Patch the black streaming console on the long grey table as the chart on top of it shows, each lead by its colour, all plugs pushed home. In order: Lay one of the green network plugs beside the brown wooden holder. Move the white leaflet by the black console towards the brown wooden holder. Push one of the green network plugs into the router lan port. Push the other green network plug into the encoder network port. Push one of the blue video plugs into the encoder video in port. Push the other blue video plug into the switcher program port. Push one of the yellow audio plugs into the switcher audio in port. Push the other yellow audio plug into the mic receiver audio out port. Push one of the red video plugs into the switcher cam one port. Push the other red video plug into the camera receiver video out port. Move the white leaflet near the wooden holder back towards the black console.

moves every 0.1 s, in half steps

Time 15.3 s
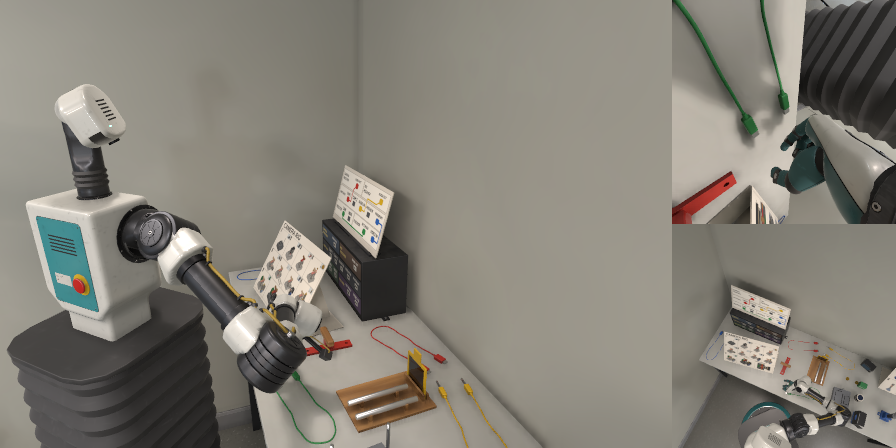C520 R458692513494562578423547457016t515525624i515569625m506544574r490540566l479539560e468620415

R486512469469504520500
R496504489486502507500
hold
hold
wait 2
R499498504
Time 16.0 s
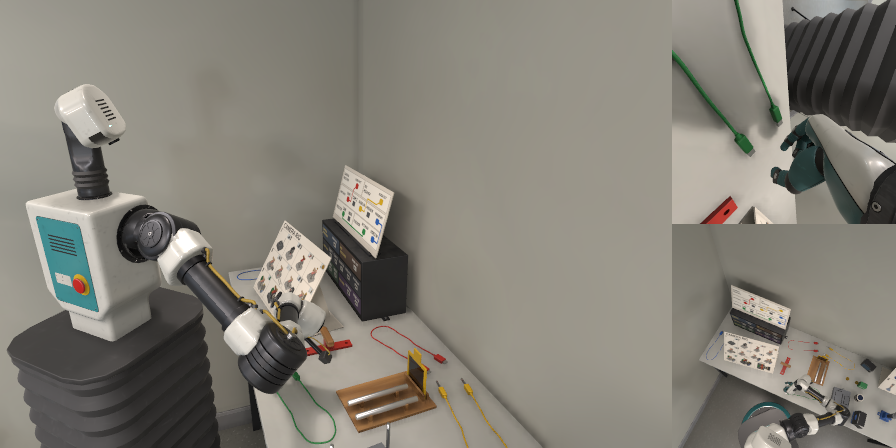C520 R457694510491569572420538454016t515525624i515569625m506544574r490540566l479539560e468621416

R499498506
hold
R497498504
hold
hold
R486500479481502514500
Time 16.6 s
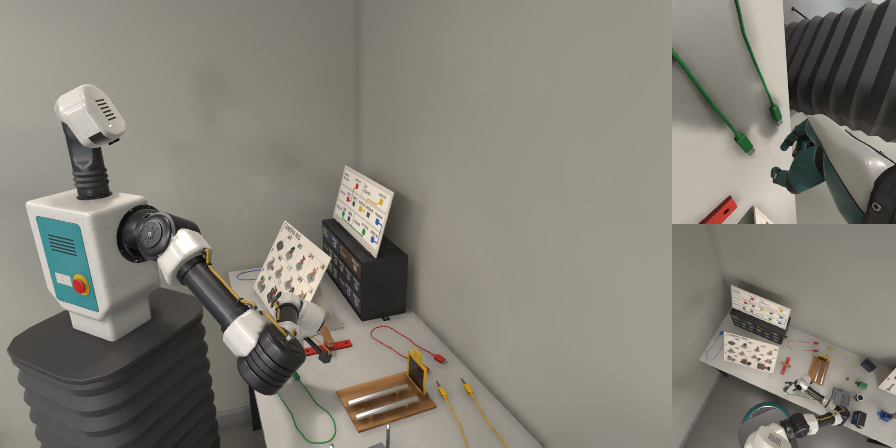C520 R456694510491570571419537454016t515525624i515569625m506544574r490540566l479539560e468622416

R475502454462502527500
R471496449455500530500
R476492456460500527500
R481490472471498521500
R487490481481498513500
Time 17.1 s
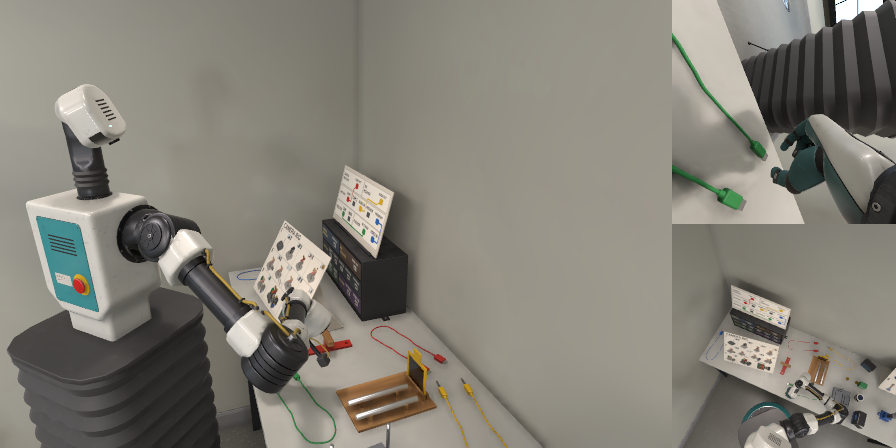C520 R450694498474584547415503447016t515525624i515569625m506544574r490540566l479539560e469624419

R493492493491500506500
hold
hold
hold
R503506496t500503500i500497500
R508512491500500502500t501512497i501489497m500500498r500500498l500500498
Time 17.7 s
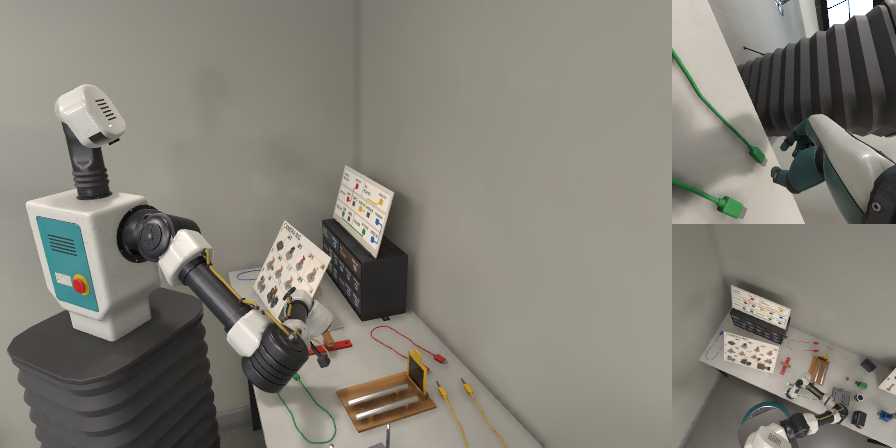C520 R450694497473585544415500448015t515526624i515568625m506544574r490540566l479539560e469624419

R513520484t501505499i501495499m500500499r500500499l501500500
R516524483498502502500t500498501i500502501m500500501r500500501l500500501
R513524484498502502500r500500501l500500501
R508520491500502502500i499503501
R502518498t500498500
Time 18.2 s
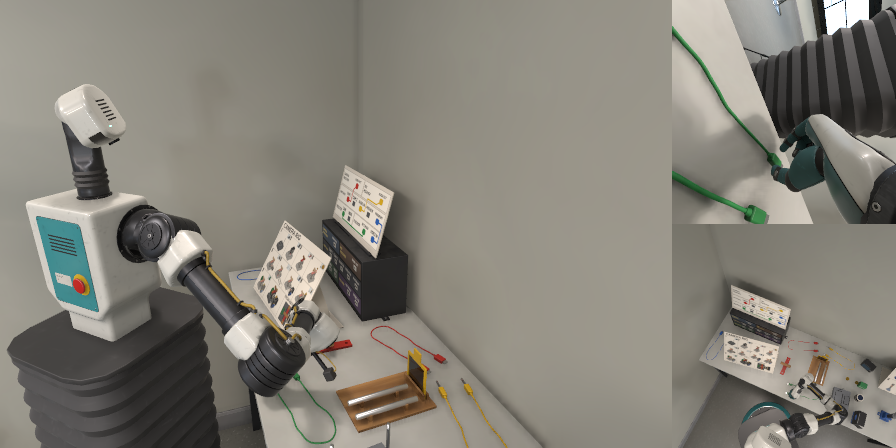C520 R454700493471585544414498449012t515528624i515566626m506543574r490540566l478539560e467625418

R500516502
R497512504
R500508502
R500504502
hold
hold
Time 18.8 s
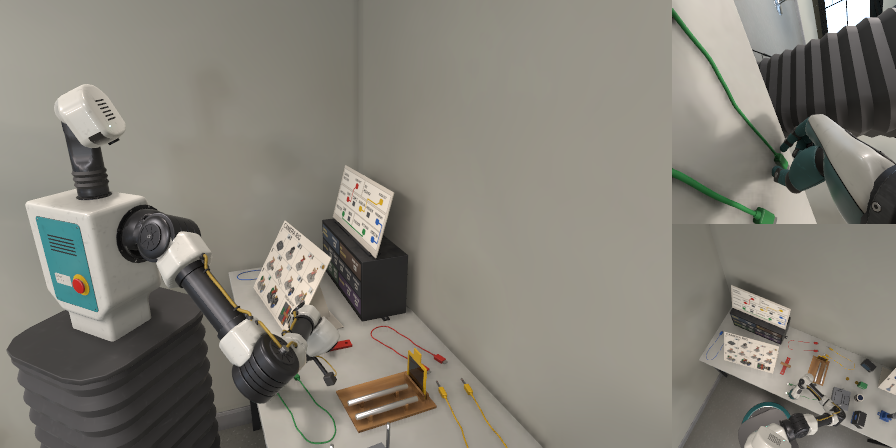C520 R454703493471585544414498449013t514527624i515567626m506543574r490540566l478539560e464629419

Rt501504501i500494500
hold
Rt502505500i501494500
Rt502507500i501493500
Rt502507500i501493500
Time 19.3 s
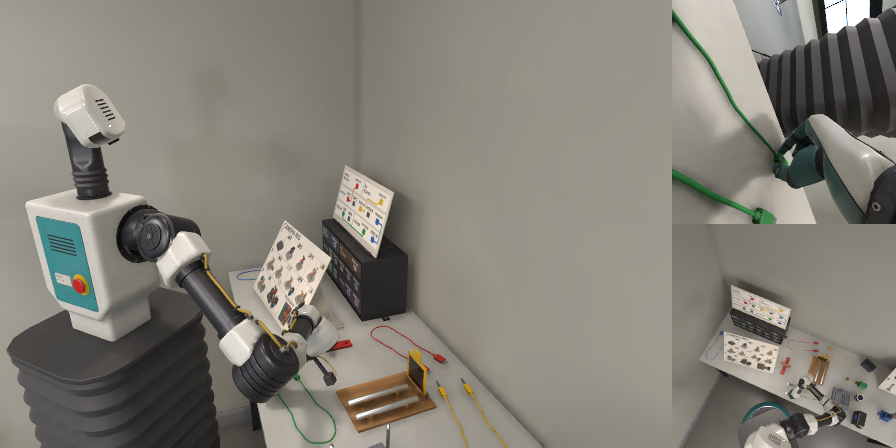C520 R453703493471585544414498449005t514532625i515561627m506544574r490540566l478539560e464629419

Rt501506499i501492499
Rt501506498i501492497
Rt502514495i503484494m500500497r500500497l501500498
Rt503521492i504477490
Rt503522492i504476490m500500497r500500497l501500497
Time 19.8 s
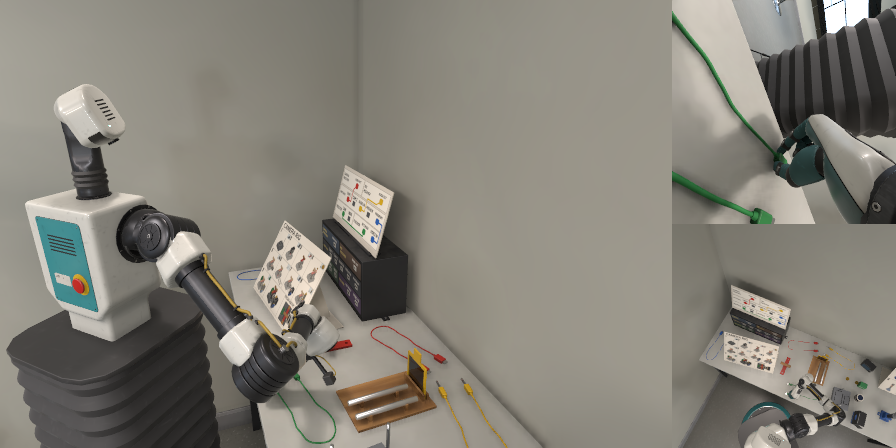C520 R453702493470584545414497449001t514535624i520558626m506544572r490540564l479539558e464629419

Rm500500497r500500497
Ri499477490m500500497r500500497l501500497
Rt506521492m500500497r500500497
hold
Rt507522492m500500497r500501497l500500498
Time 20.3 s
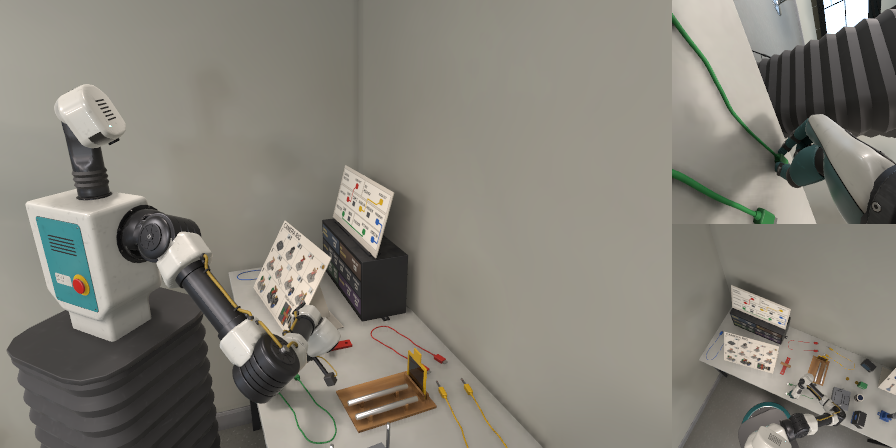C520 R454703493471585544414497449001t512535624i516558626m506544568r490540560l479539554e465629419

R499498504t506526489i505473487m500500497
R499496504t506527489i506472487m500500497r500501498l500501498
R501490504t505527489m500500497r500501498
R503482507t505524491i505475489m500501498l500501499
R504476509498500498500t503516495i503482493m500501498l500501499
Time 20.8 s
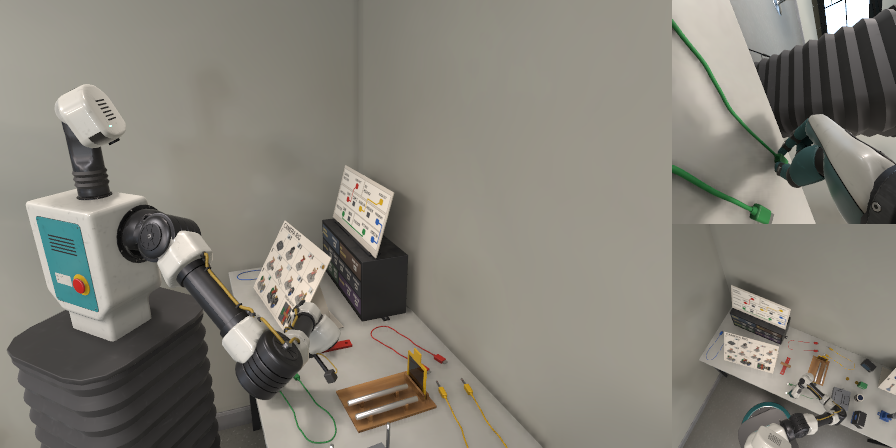C520 R454701493471585544414498449002t512535624i516558626m507544563r490541557l479540552e466627419

R505470515498502498500t503513496i503485495r499501499
R505464524498502498500l500501499
R508456530496502497500r499501499
R509450535495502497500t502513496
R511444539495504497500
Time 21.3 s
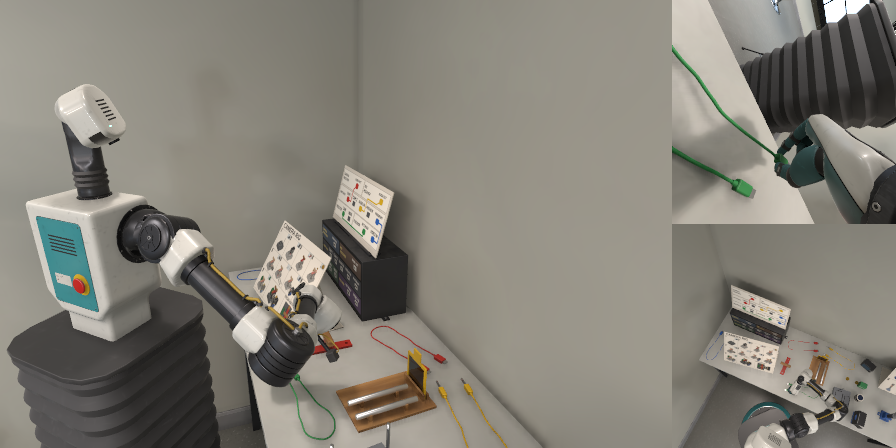C520 R457690500475587542413499451002t512534624i517558626m507545562r490542556l478542551e472623422

R512438541493504496500
R514432544493504494500
R519426547492506490500
R523420548493508486500
R527414548493510484500
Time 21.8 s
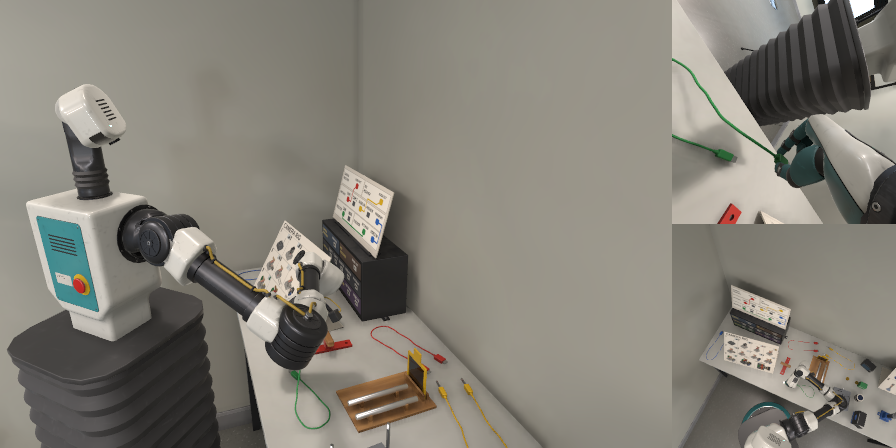C520 R462672511484591537410503455002t512534624i517558626m507545562r489542556l478542551e478619429

R533408549496514481500
R539404551498516477500t502515495i501484494r500501500
R543400551499518475500t502517494i502482492
R545396548501522476500t503520493i503479491
R548394544503524474500t504523492i504477490
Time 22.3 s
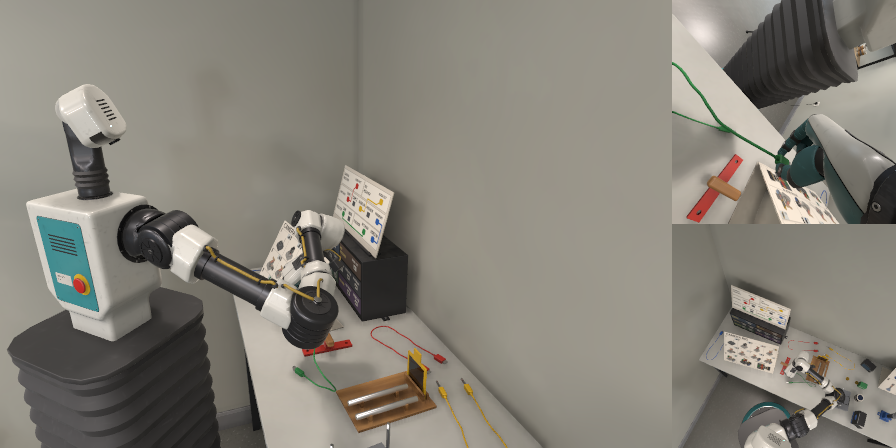C520 R474647523509593536407521471002t510534624i516557626m507545562r490543556l478542551e484616439

R549390539507526473500t505526490i504475489
R546388534511528476500t505523491i503478490
R545384528513530476500t507525490i502476489
R546380524515532476500t511526490i501475488
R545382517519532477500
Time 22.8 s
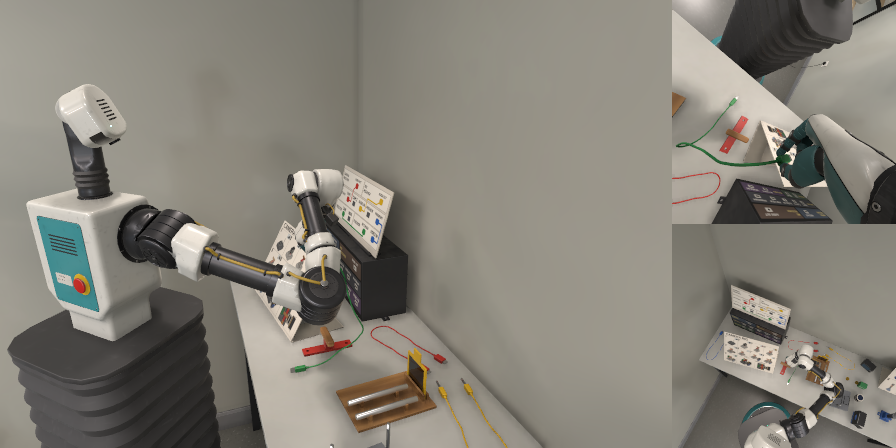C520 R488618530538584539409542498000t504537623i517556626m507545562r490543556l478542551e489609448

R544382515522534480500t514525491i503474487
R543384511524534482500
R541384510527534485500
R539386510531534486500
R537390509535536489500t514526489
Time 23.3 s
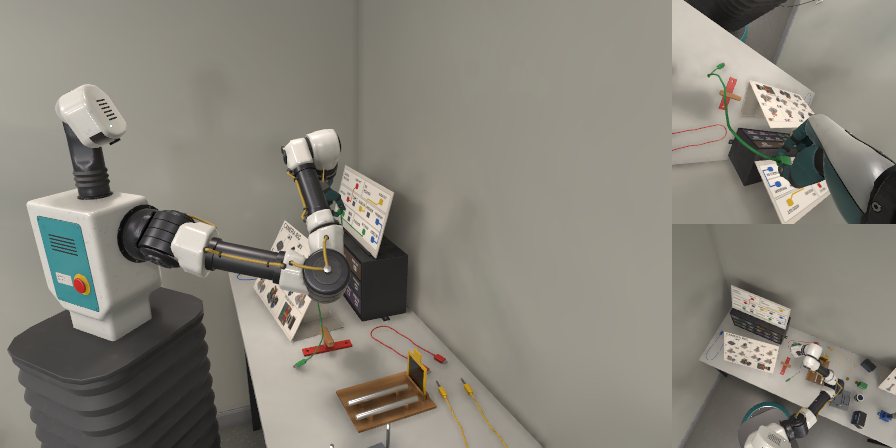C520 R500588532561567542421549536000t506535623i517556626m507545562r490543556l478542551e492600453

R537392509536536493500
R539394510540536496500
R538402516541534500500
R536410522542532502500
R535418529543528509500
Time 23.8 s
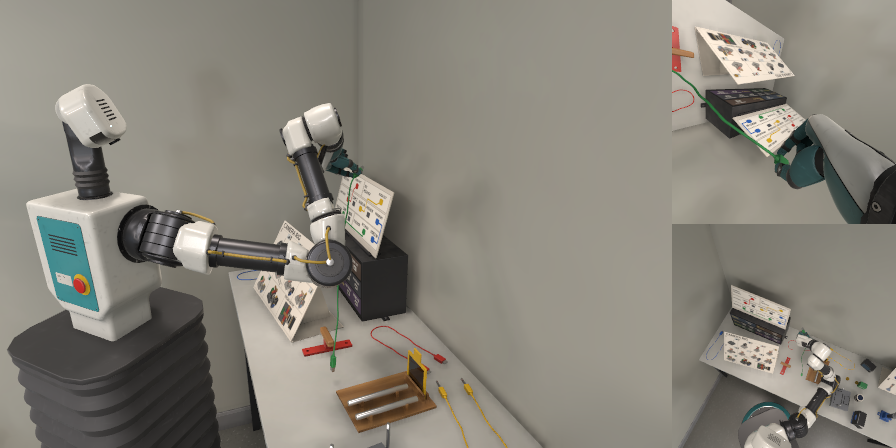C520 R510566535573554543436532569002t511534624i516556626m507545562r490543556l478542551e493597461

R533426537545526511500t507528489i505474487
R534438546546526515500
R534450556545526519500
R534460562542524523500
R533472568540524526500
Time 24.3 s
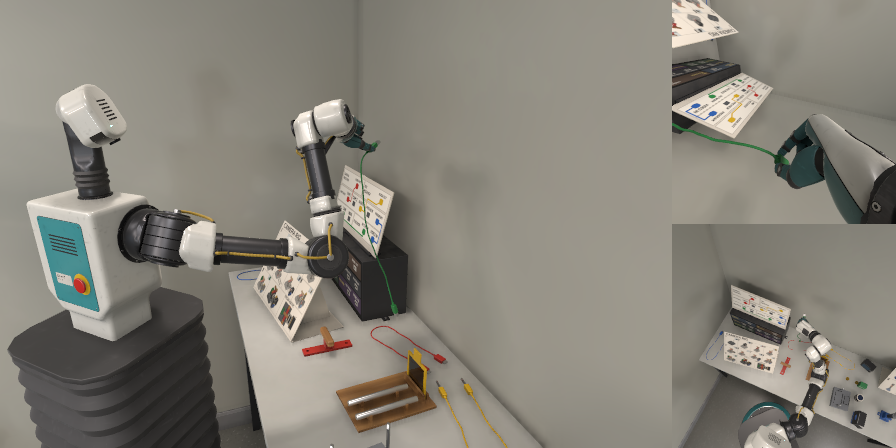C520 R521550548574549545454488588002t511533624i516556626m507545562r490543556l478542551e490600479

R530484575539524528500
R523494580535522529500
R514504584532522533500
R504514591528522534500t506528488
R497526595523522535500
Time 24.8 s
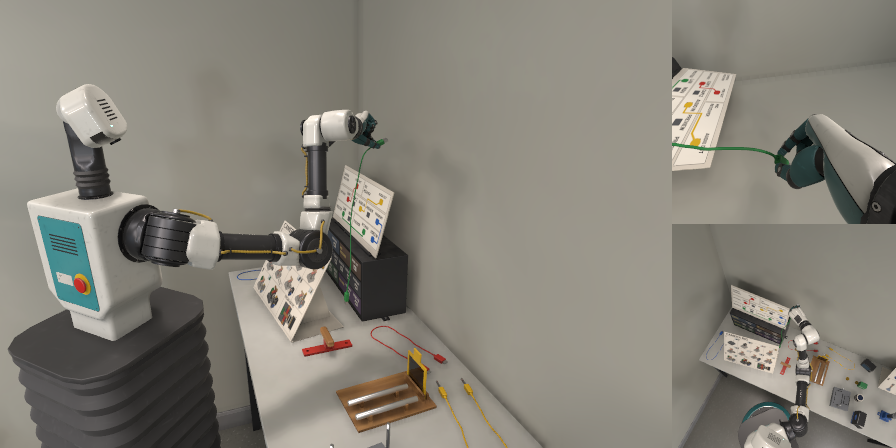C520 R526552570567558546481453586002t511534624i516556626m507545562r490543556l478542551e479605502

R490532600521520537500
R484536599519520538500
R480538598515522538500
R475538595513524535500
R471538592512526533500
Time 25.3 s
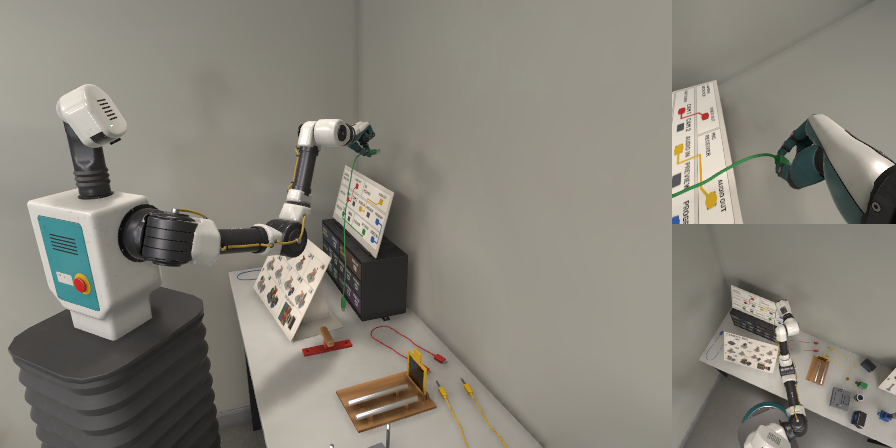C520 R522562595554572544515440579002t510534624i516556626m507545562r490543556l478542551e462606522

R470538588510526531500
R467534583507524526500
R461532580505522524500
R458528575506520520500
R460522567507516514500t506528489
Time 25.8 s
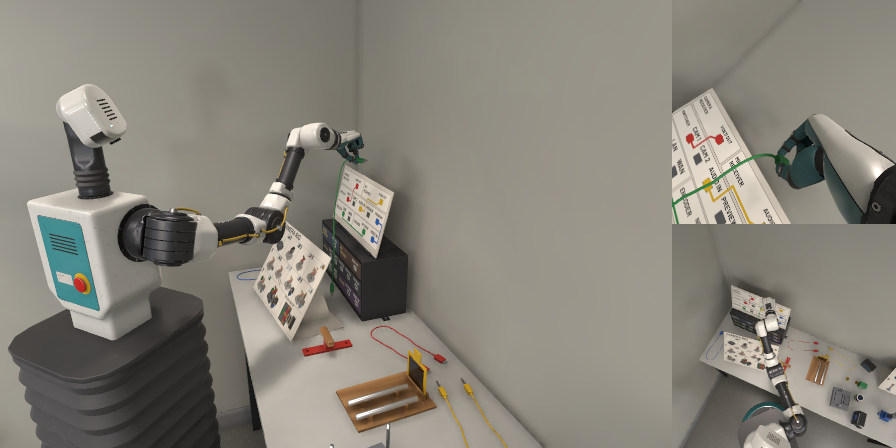C520 R513571615546580538543442570002t510534624i516556626m507545562r490543556l478542551e447601533

R463520560506514511500t506525491i505477489
R467518554504512509500t505517495i503484494
R472518547505510507500t506514497i502488496
R476514540505508505500t506515496
R477514534505506505500
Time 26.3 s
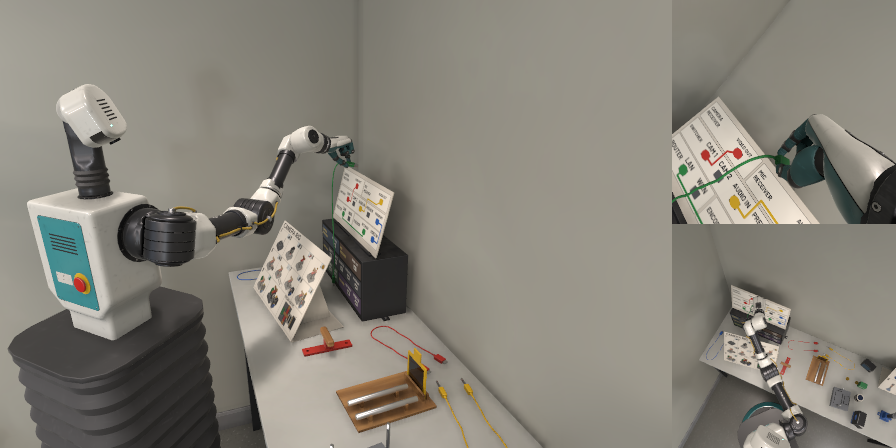C520 R506577628543582538553443563002t509534624i516557626m507545562r490543556l478542551e439595538

R481506525504504503500i502487495
R488502510
hold
R496498497
hold
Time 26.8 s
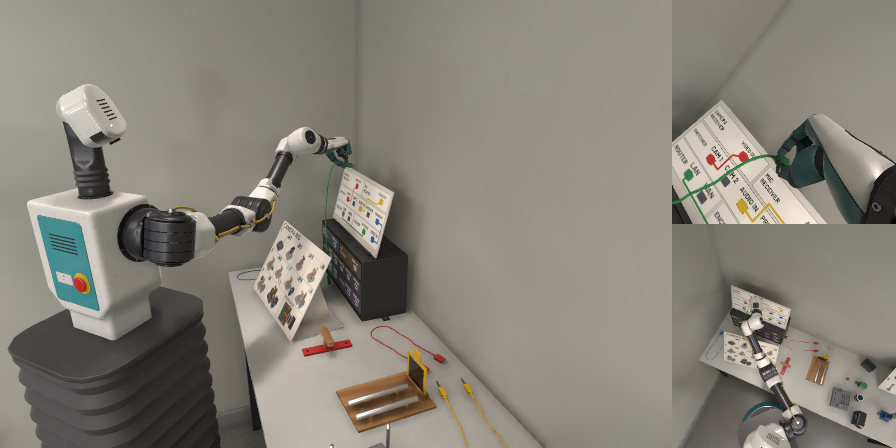C520 R505578631543582538554443561002t509534624i516557626m507545562r490543556l478542551e437594538

hold
hold
hold
R493498503502502502500
R491500506504502503500
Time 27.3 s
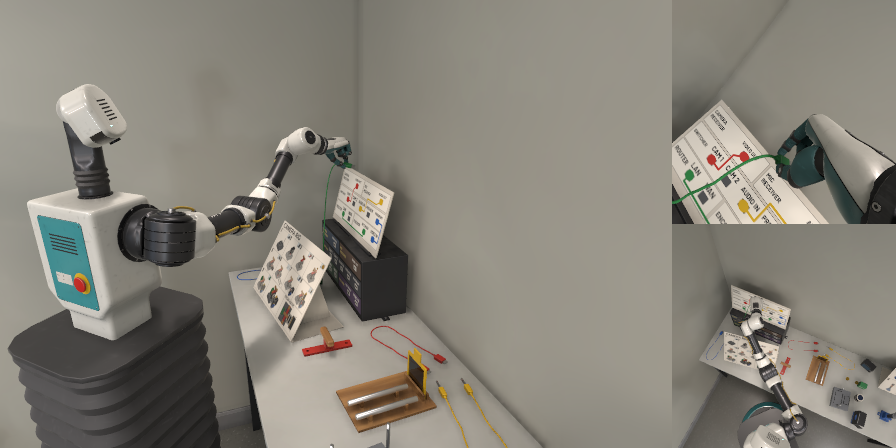C520 R504578631542582538556443561002t509534624i516557626m507545562r490543556l478542551e437594539

R488500508504502503500
R491498506
R491496502
R494496501
hold
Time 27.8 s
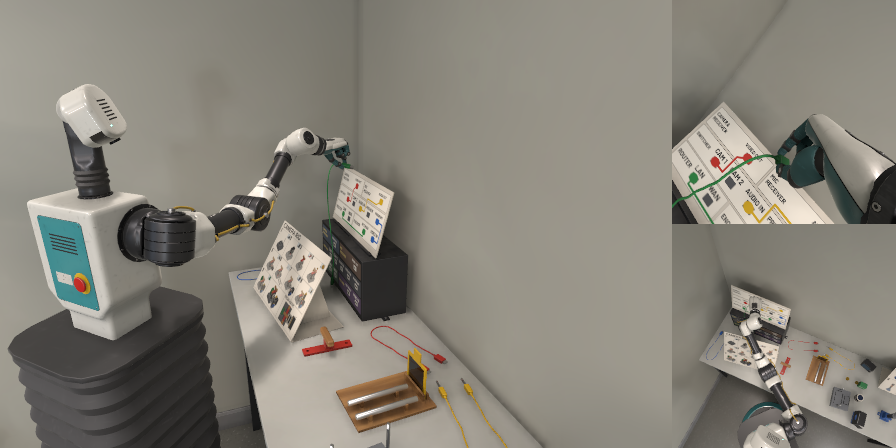C520 R503579633542582539556443560002t509534624i516557626m507545562r490543556l478542551e436593539

hold
hold
hold
R495494497
R493494494
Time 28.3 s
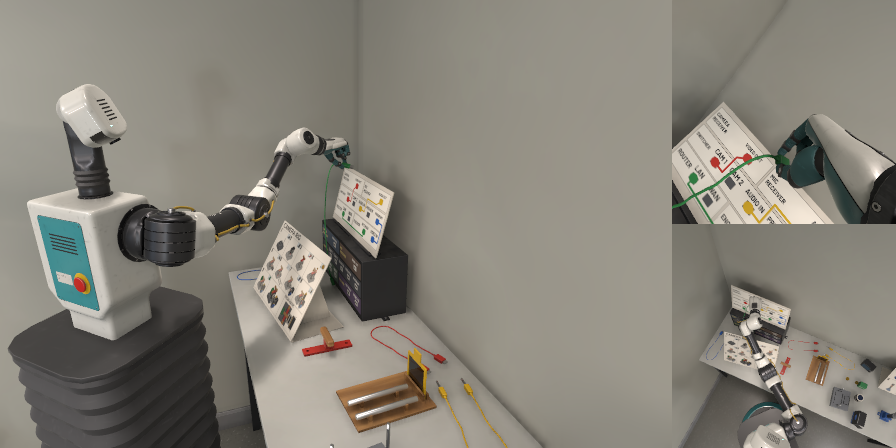C520 R503578633542582539556443560002t509534624i516557626m507545562r490543556l478542551e436593539

R493494494
hold
R496496497
hold
hold
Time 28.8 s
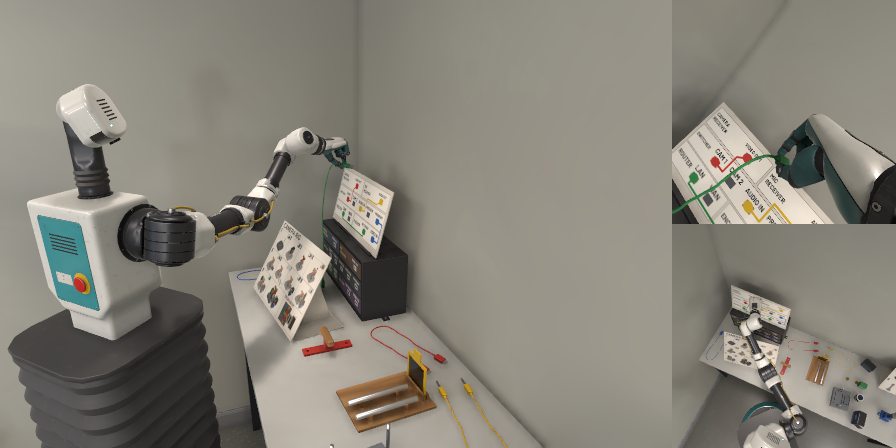C520 R503578632542582539556443560002t509534624i516557626m507545562r490543556l478542551e436594539

hold
hold
hold
hold
hold
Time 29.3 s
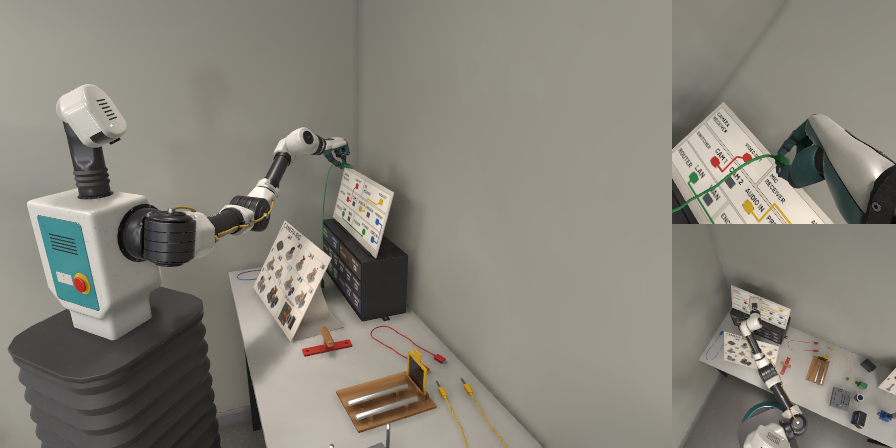C520 R503578632542582539556443560002t509534624i516557626m507545562r490543556l478542551e436594539

hold
hold
hold
hold
hold
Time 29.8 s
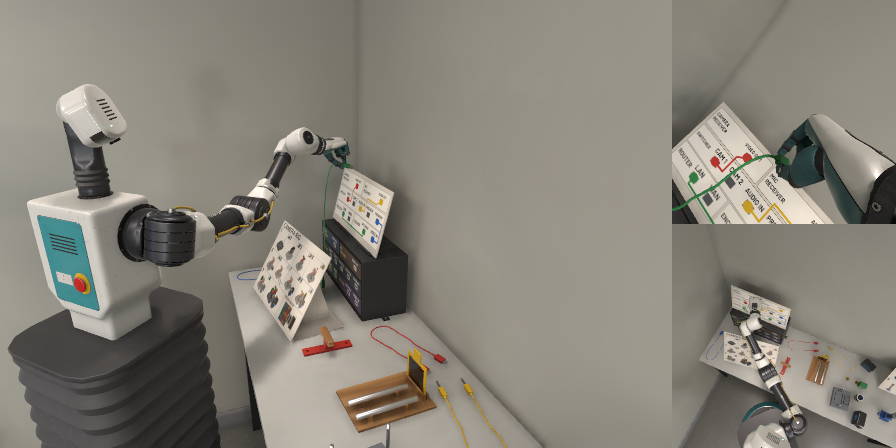C520 R503578632542582539556443560002t509534624i516557626m507545562r490543556l478542551e436594539

R495498497
R495502495500502502500
R493508493497502505500
R494510491492504509500
R492514488490506510500
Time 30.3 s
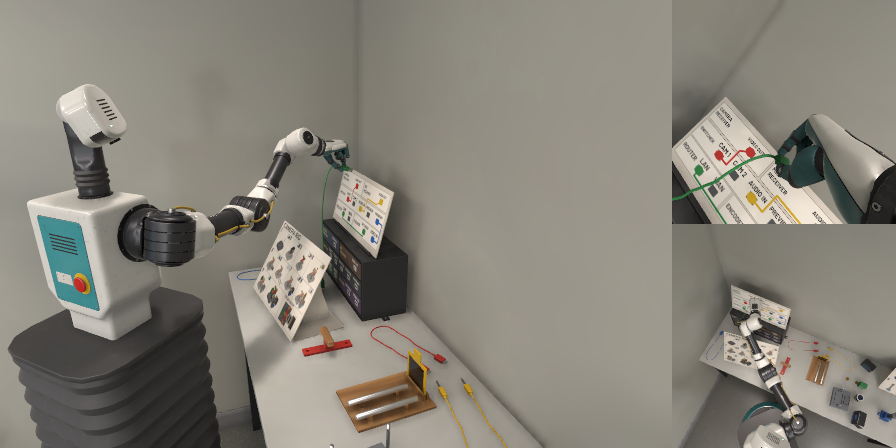C520 R502581631539585535560448560002t509534624i516557626m507545562r490543556l478542551e436594539

R491518484489508512500
R489526482487510514500
R488528477485510515500
R485528474482512517500
R483526472484512517500
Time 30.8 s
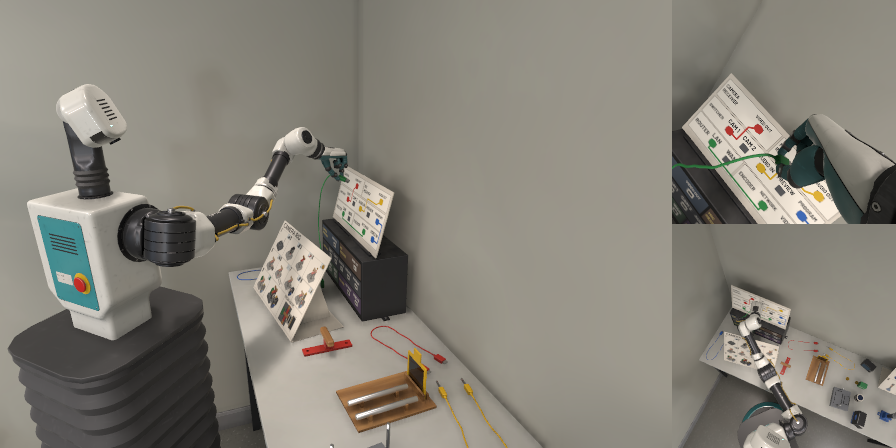C520 R500589625530593521572464560002t509534624i516557626m507545562r490543556l478542551e435593539

R483526472482512517500t505517494i502484494
R482526470482512517500t505515495i502487495
R485526464481514514500t505516495i503486495
R488530459477514512500t505514496i503487496
R493534452473514505500
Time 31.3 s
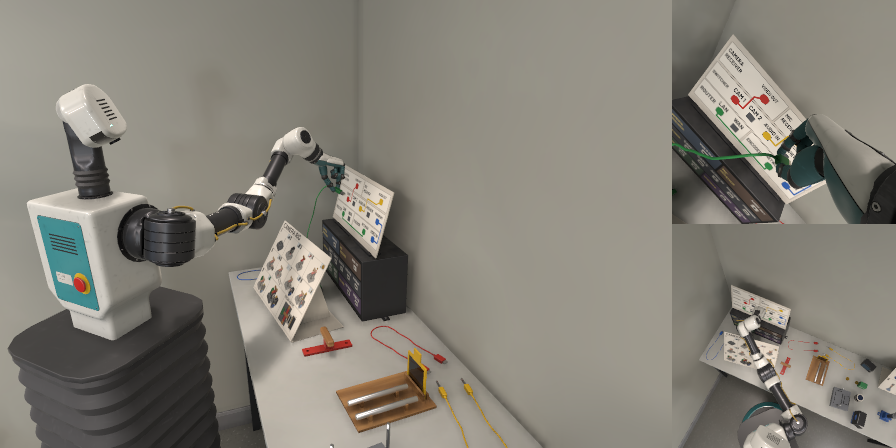C520 R497597616519598501582483555002t510534624i518557626m507545562r490543556l478542551e435592540

R499538445469514502500t505516495i501486495
R507544436467512500500t505518494i501483493
R516550430466512497500t505521493i502481492
R526562422464510499500t505519494i502483493
R533566419465508501500t506521493i502481492
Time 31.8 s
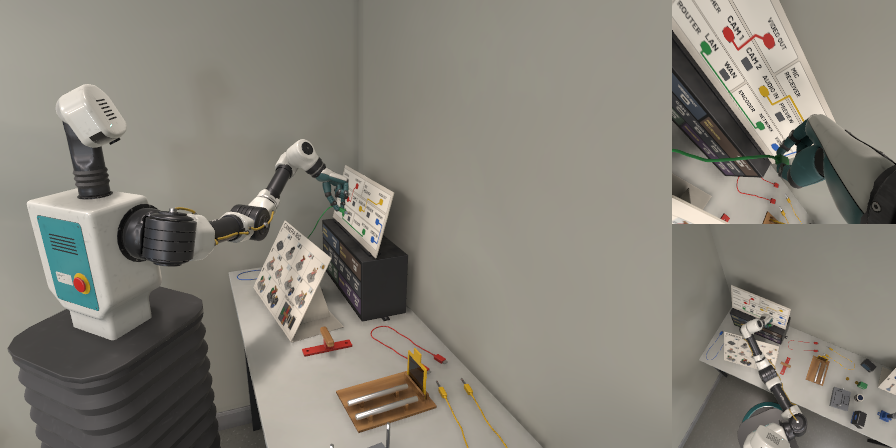C520 R501611597518594471587498549001t508535624i518557626m507545562r490543556l478542551e436600538

R538574414467506503500t507518494i501483493
R540576412470506508500t507515496i501486495
R545580409473506515500t506513496i499488495
R547578409478506520500
R547580409481504523500t506514496i501487495
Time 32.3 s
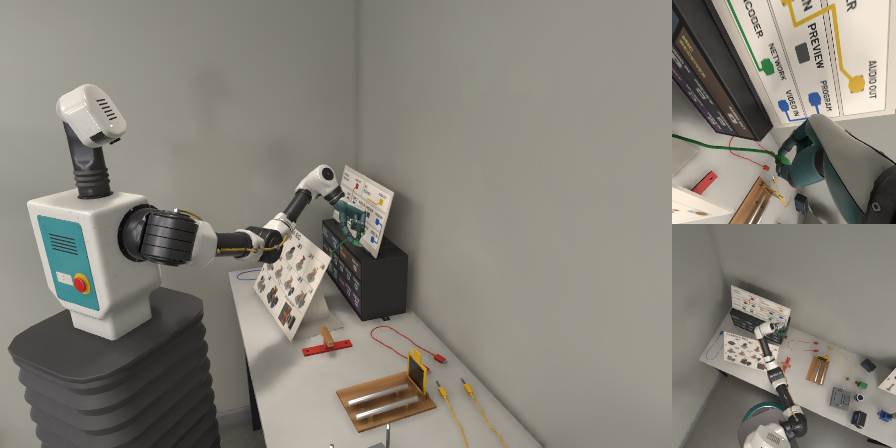C520 R513632574506586449588520543002t510534624i516558626m507545562r490543556l478542551e445613529

R547580409483504525500t505514496
R546580413487502524500
R547582418494500521500t504515495i503485495
R552586423505500515500t503514495i502486495
R555588428512500511500
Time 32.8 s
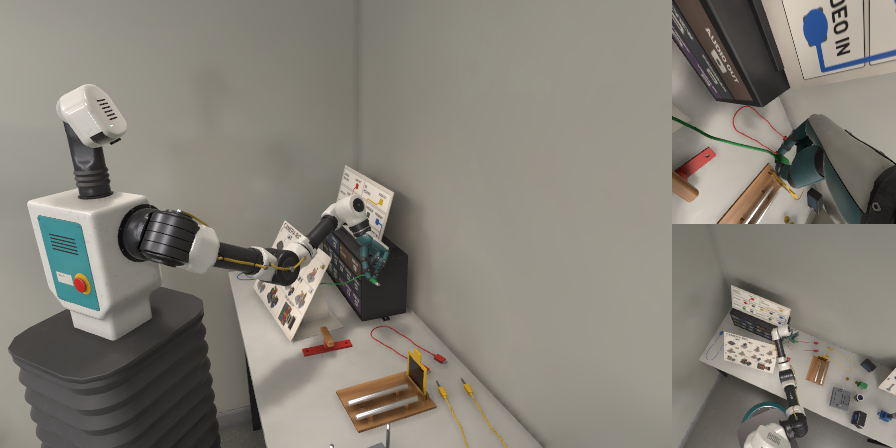C520 R526654552490583444583538541002t510534624i516558626m507545562r490543556l478542551e457624516

R556588434518496504500t504515495i502485494
R551586437521492496500t504518494i503482493
R541580439520490492500t504521493i503480492
R531570439515488487500t505523492i503478491
R518562442507492485500t505521493i504479492
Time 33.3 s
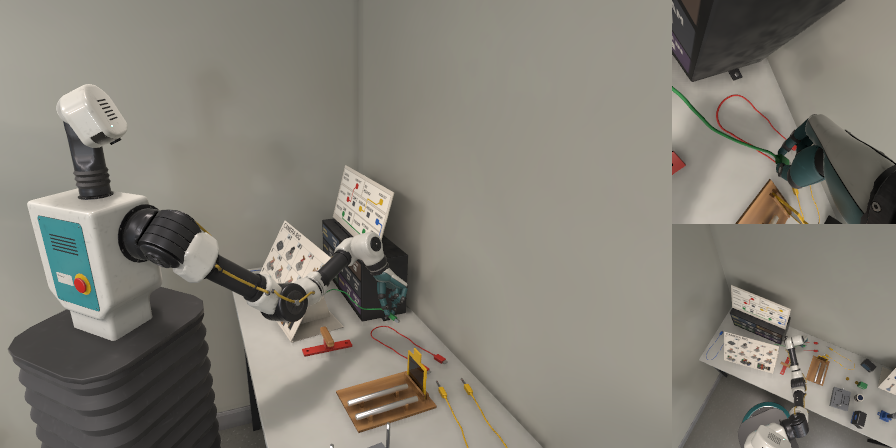C520 R538676537498590456581527552001t509535624i517558626m507545562r490543556l478542551e463638493

R505558446502496482500t504513496i502486495
R487554453498502479500t505513496i501487495
R476552458492504478500
R468552465493510476500i502486495
R469550473495514476500
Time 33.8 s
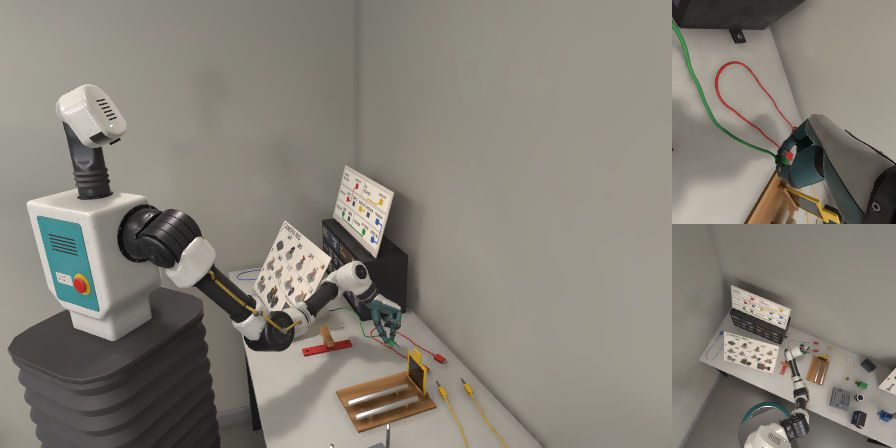C520 R534690526513587453587513548002t510534624i516558626m507545562r490543556l478542551e455649478

R469548482498514479500t504515496i502485495
R474544489502514480500t504514496i502486495
R479538494503512484500
R482530498502508488500
R488524498
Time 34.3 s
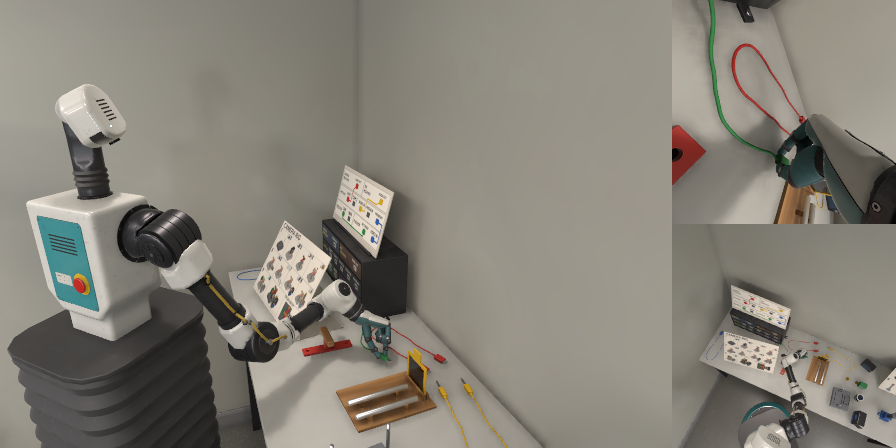C520 R529701524520586452592500539002t509534624i516558626m507545562r490543556l478542551e446655476

R492518498501502496500
R498508500
hold
Rt505517495i503484494
Rt505520493i503481492
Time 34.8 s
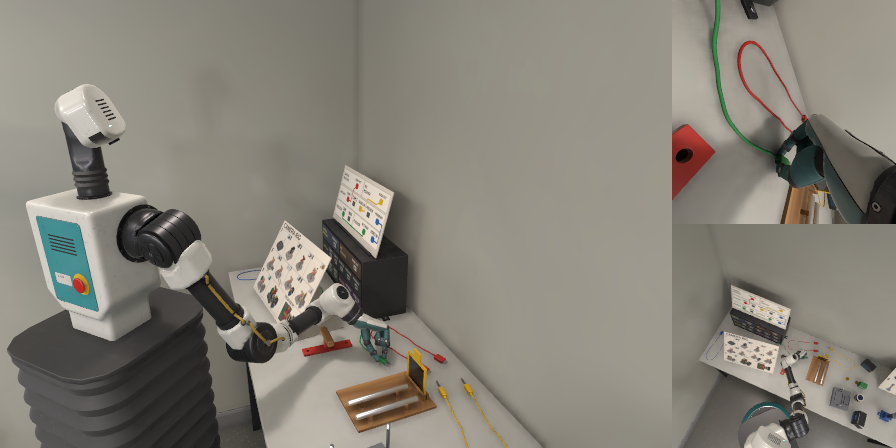C520 R529702524521585452592499538002t509534624i516557626m507545562r490543556l478542551e445655476

Rt504516495i502485494
Rt501505499i501495499
Rt500499500i500501500
Rt501497500i500504500
Rt501496500i500506500
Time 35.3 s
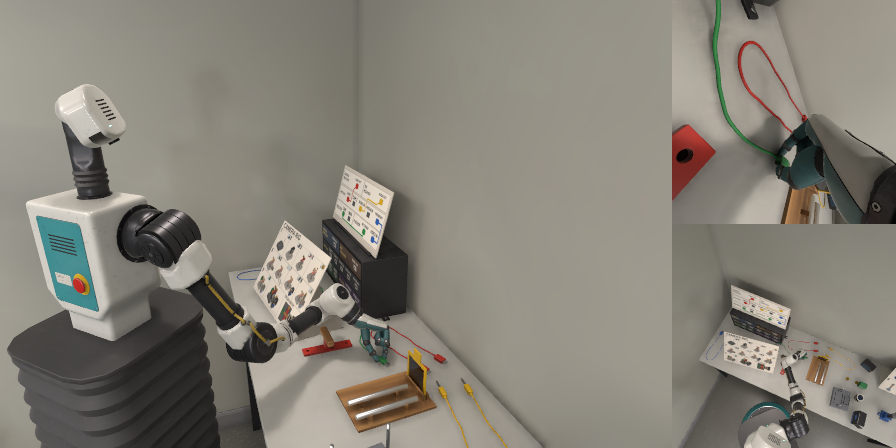C520 R529703524521585452592499539006t509531624i516559625m507545562r490543556l478542551e445655476

Rt504491500i499512500m500499505r500498504l500499504
Rt505492500i499513500m500499504r500499503l500499503
Rt504497500i499511499m500499507r500498506l501498505
Ri499507499m500500504r500499504l500500503
Rt501502500i500503500m500500506r500500504l500500503
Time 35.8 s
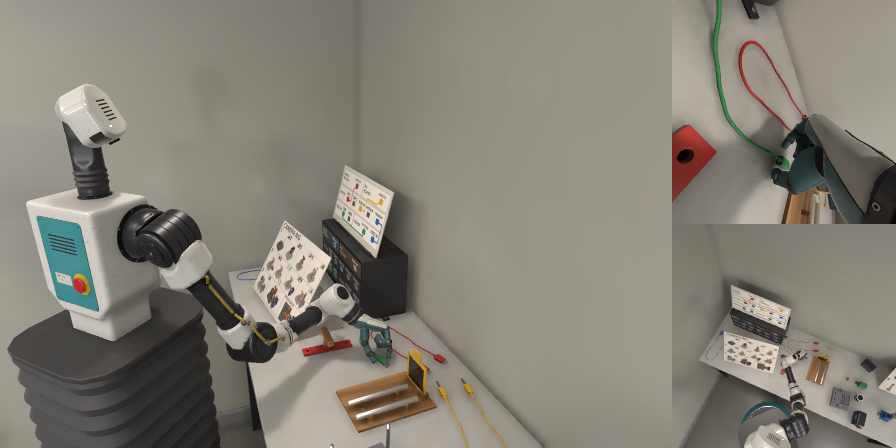C520 R529703524520585452592500539019t513524624i515573625m507544569r490541562l478540556e445655476

Rt502510498i501494499r500500503l501499503
Rt503519495i503482497m499500500r500499500l501499500
Rt503523493i503478494m500500497r500500497l501501498
Rt501508498i501491498l501501497
Rt500497501i499502501m500500497r500500497l501501498
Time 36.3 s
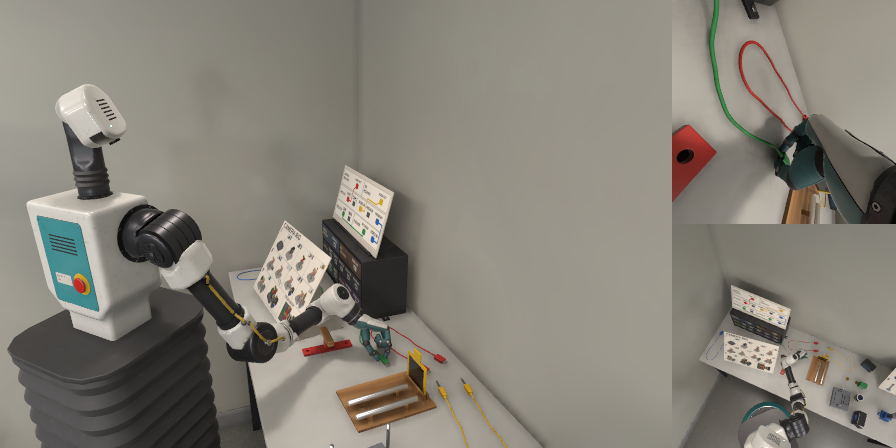C520 R529703524520585452592500539002t516536622i516562623m507544570r490541561l479540555e445655476

Rt500495502i499504502m500500497r500500497l500500498
R496496499t500497501i499503501m500500497r500501498
R493490496t500496501i500500501
R491482496502502500500t500493501i500503501m500500501r500500502l500500501
R493466494506504501500t500493501m500500503r500499503l500499503
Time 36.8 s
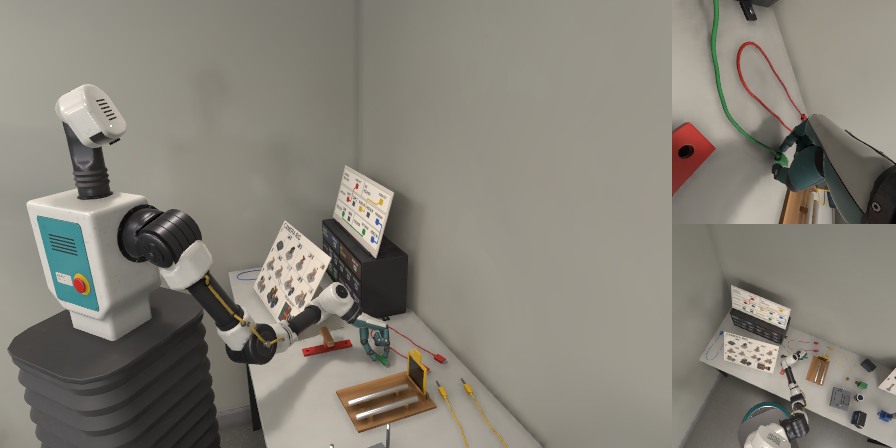C520 R528701523520586453593499538012t515529624i516567625m507543567r490541560l478540554e445656475

R497452495510506502500i499502500m500500503
R511438498516508503500m500500502r500500502
R528428504523512507500m500500502r500500502l501500502
R549418510531514508500m500500502r500500502
R560412516534516511500m500500502r500500502l500500502
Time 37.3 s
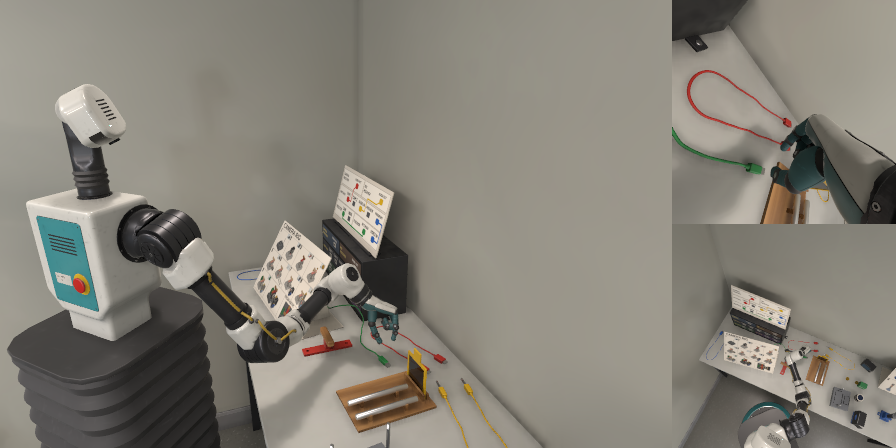C520 R535685525512594469596498529015t515525624i515568625m507543571r490541564l479539558e453652471

R556408526533520511500m500500502r500500502l500500502
R540408535529522510500m500500502
R515414548525526509500m500500502
R494420560518530510500
R475430564511530508500
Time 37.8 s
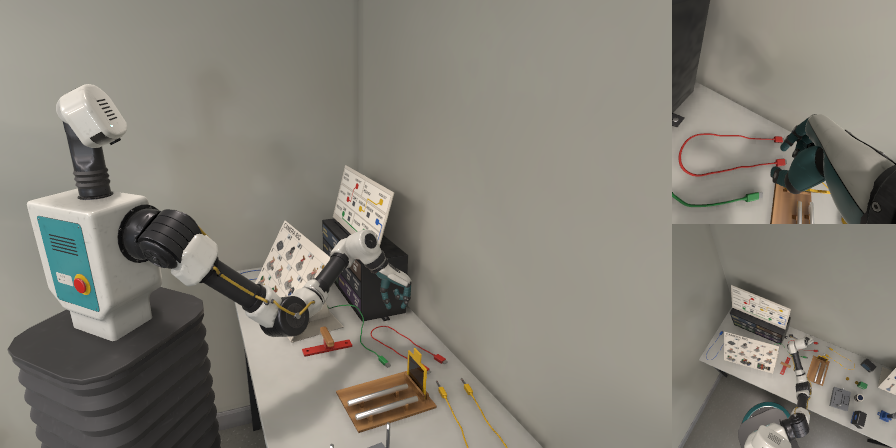C520 R541664537498599490600503506015t515525624i515568625m507543573r490541566l479539560e464642482

R467440561505526505500
R471456545501518504500
R478468526502510502500
R488482510
R496492501500502500500
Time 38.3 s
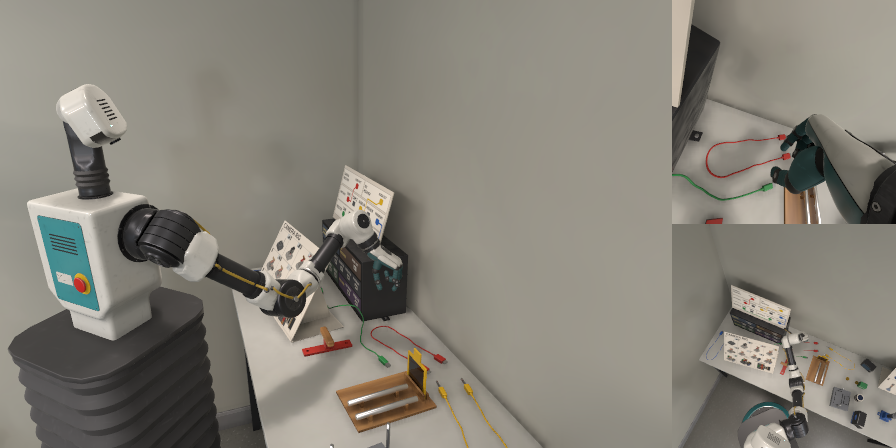C520 R535656546495600492600505495015t515525624i515568625m507543573r490541566l479539560e462637496

hold
hold
hold
hold
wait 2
R498498500
